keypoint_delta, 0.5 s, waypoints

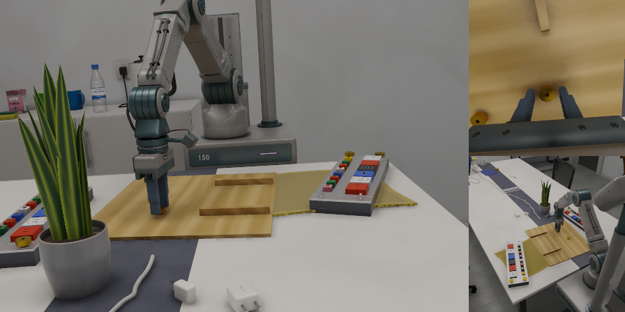R -185 327 1017, 0 100 0, -22 0 -97, 40. Base. Camera 355, -2 22 98, 100 7 0

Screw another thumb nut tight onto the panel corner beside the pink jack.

R500501500491500462509500539 B500500500
